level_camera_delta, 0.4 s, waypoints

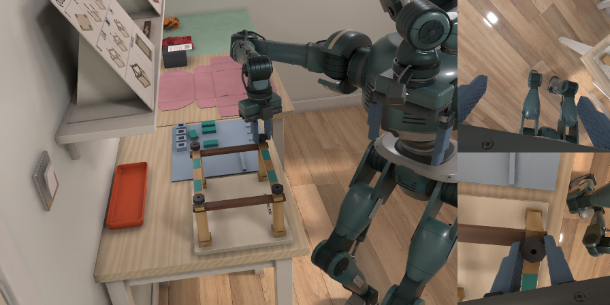R 38 679 1112, 0 100 0, 91 0 41, 27. L 266 442 667, 0 100 0, -65 0 76, 110. Base. Camera 840, -4 55 84, 100 8 0

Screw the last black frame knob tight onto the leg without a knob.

R500500500499500500515 B500500500
